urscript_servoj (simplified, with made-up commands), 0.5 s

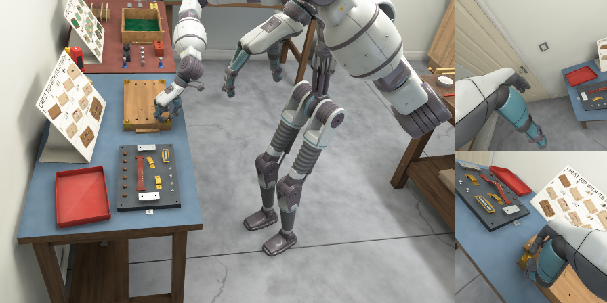R joints 73 58 -99 118 21 -61 84, 577 -226 848, 1 -2 -100, 100 -1 1, 3, tips 24 40 134, 28 71 136, 9 56 79. L joints 90 65 -42 103 73 -98 29, 645 427 1416, 0 0 -100, -100 0 0, 119, tips 21 14 152, 30 -130 154, 6 -130 154. Torso joints 555. Base. Camera 1181 1109 1906, -45 -63 -64, -86 51 10
right: servoj([1.2824, 1.0201, -1.7275, 2.0620, 0.3672, -1.0687, 1.4619])
right: rq_move(248)
right: set_thumb([0.024, 0.040, 0.134])
right: set_index([0.028, 0.071, 0.136])
right: set_middle([0.009, 0.056, 0.079])
left: servoj([1.5728, 1.1279, -0.7255, 1.8025, 1.2786, -1.7159, 0.5116])
left: rq_move(0)
left: set_thumb([0.021, 0.014, 0.152])
left: set_index([0.030, -0.130, 0.154])
left: set_middle([0.006, -0.130, 0.154])
set_torso([0.555])
set_base([0.000, 0.000, 0.0000])

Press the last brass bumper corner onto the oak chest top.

right: servoj([1.2724, 1.0154, -1.7267, 2.0507, 0.3564, -1.0614, 1.4660])
right: rq_move(255)
right: set_thumb([0.025, 0.049, 0.130])
right: set_index([0.029, 0.063, 0.132])
left: servoj([1.5747, 1.1257, -0.7259, 1.8001, 1.2773, -1.7166, 0.5106])
